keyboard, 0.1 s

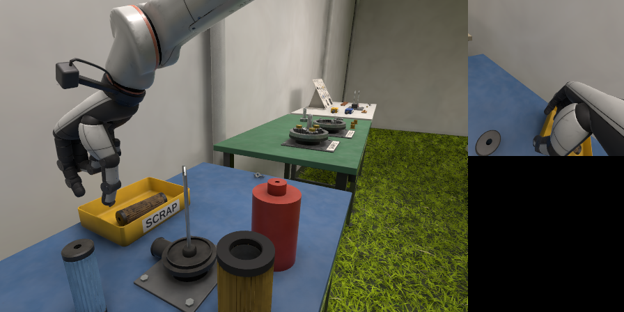R -262 210 428, -2 100 -4, -90 0 43, 35, tips 21 27 176, 22 106 178, 9 62 105, -14 58 93, -30 56 85. Camera 383, 0 31 95, 100 0 0

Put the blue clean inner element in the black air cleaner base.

> d5 s23 k2 q2 j1
